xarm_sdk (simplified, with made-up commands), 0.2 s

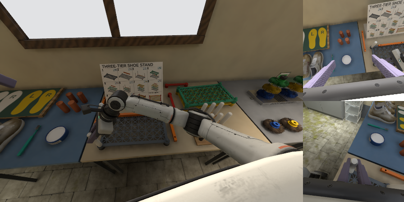R 406 200 127, -5 66 -75, 100 7 0, 21. L 477 367 419, 42 -7 -91, -18 -98 0, 128. Base. Head -15 47. Camera 145 -22 585, 66 -17 -73, -26 -97 0
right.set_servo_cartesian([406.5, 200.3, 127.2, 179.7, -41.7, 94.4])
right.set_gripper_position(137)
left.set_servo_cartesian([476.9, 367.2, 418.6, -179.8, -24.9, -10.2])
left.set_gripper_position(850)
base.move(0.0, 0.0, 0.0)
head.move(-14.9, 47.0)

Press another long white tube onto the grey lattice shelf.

right.set_servo_cartesian([406.2, 199.6, 132.4, 179.9, -39.9, 94.1])
right.set_gripper_position(0)
left.set_servo_cartesian([478.8, 368.0, 418.6, -179.9, -24.9, -10.2])
